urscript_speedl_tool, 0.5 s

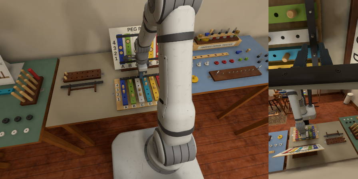R 40 637 535, 0 100 0, -16 0 99, 24. Base. Camera 675, 0 83 55, 100 0 0

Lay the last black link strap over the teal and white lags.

speedl(in_tool([0.183, 0.005, -0.044, 0.01, -0.16, 0.00]), a=5)
rq_move(190)
set_base([0.000, 0.000, 0.000])
